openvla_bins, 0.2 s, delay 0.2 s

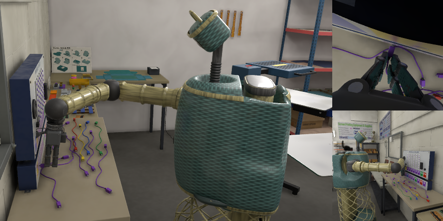R -475 213 1367, -18 95 26, -25 -30 92, 12. Base. Camera 694, 5 -95 -30

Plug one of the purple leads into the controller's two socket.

125 128 127 128 128 129 1 128 128 128
